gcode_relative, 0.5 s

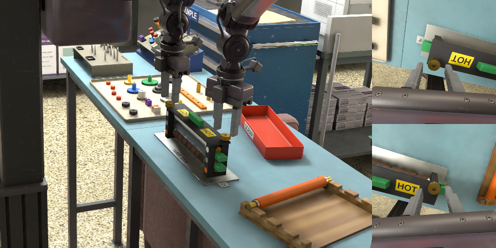R 374 -131 132, 0 0 -100, 38 -93 0, 42. L 334 123 132, 0 0 -100, 17 -99 0, 42. Base. Camera -332 -1357 706, 41 83 -37, 91 -41 6

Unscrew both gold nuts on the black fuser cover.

T1 G91 G1 X0.1 Y-0.3 Z-6.6
T2 G91 G1 X0.6 Y-0.1 Z-6.5
